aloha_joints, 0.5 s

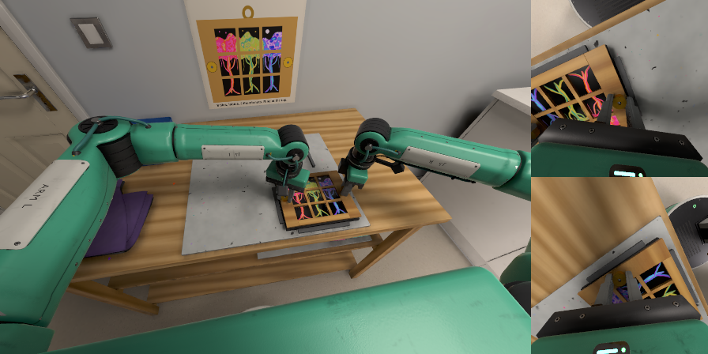R joints 70 68 -78 121 -99 87 168, 474 -335 50, 0 1 -100, -90 43 0, 23. L joints 87 1 -97 93 -93 83 -121, 475 -135 51, -1 0 -100, 54 84 -1, 23. Torso joints 588. Base. Head -10 49. Camera 132 -15 556, 65 -11 -75, -17 -99 0
[1.525, 0.011, -1.696, 1.618, -1.616, 1.446, -2.105, 0.21, 1.228, 1.195, -1.366, 2.114, -1.736, 1.526, 2.929, 0.21, 0.588, 0.000, 0.000, 0.000, -0.168, 0.850]

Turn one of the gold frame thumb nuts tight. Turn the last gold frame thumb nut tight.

[1.524, 0.011, -1.697, 1.617, -1.616, 1.446, -2.103, 0.35, 1.229, 1.197, -1.364, 2.114, -1.733, 1.526, 2.928, 0.35, 0.588, 0.000, 0.000, 0.000, -0.171, 0.851]
